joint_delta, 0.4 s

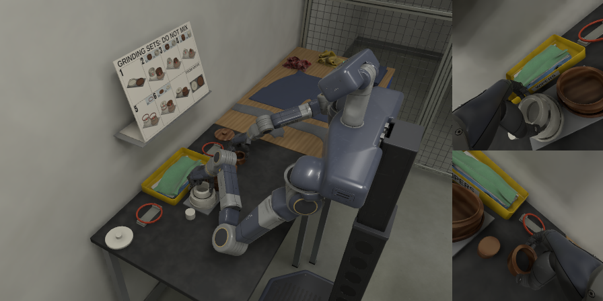R joints 61 70 -107 95 37 -50 56, 528 -250 32, 0 0 -100, 100 -1 -1, 63, tips 14 9 124, 24 87 125, 7 88 125, -10 43 56, -22 42 51. L joints 23 45 -69 93 14 -84 51, 536 57 82, 0 0 -100, -100 0 0, 63, tips 15 -7 125, 24 -84 125, 6 -85 125, -10 -42 56, -22 -42 51. Torso joints 604. Base. Camera -92 982 1170, 38 -68 -63, -87 -49 1

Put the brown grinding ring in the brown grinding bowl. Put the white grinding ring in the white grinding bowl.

R500500500501499500500485t503536493i498480498m500482497r500500500l500500500 L502496498498497505499485t502465494i499518498m500518496r500500500l501500500 B500500500
